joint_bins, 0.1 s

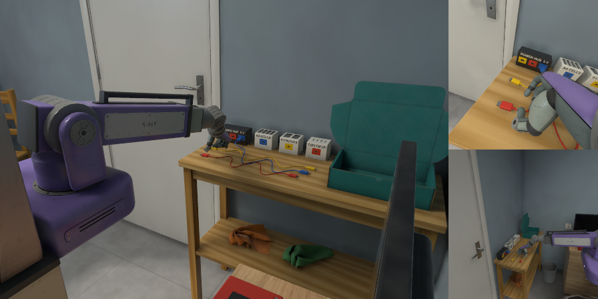R joints 7 78 41 32 -45 -13, 672 30 40, 2 41 -91, 100 -4 0, 11, tips 17 26 104, 18 69 105, 6 36 87, -8 31 78, -18 32 71. Torso joints 622. Base. Camera -327 -650 531, 79 49 -38, 52 -85 -1

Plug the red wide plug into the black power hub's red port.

129 128 128 130 126 125 29 128 128 128 128 128 128 128 128 128 128 128 128 128 128 128 128 128 128 128
